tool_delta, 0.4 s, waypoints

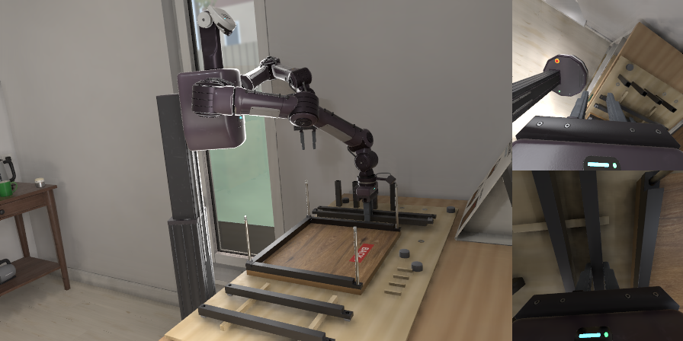R 361 527 1499, 0 100 0, -51 0 -86, 20. L 192 295 1775, 0 100 0, 99 0 -11, 34. Base. Camera 564, -2 21 98, 100 9 0

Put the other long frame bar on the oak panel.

R503509344500501495481 L500500500500500500500 B500500500
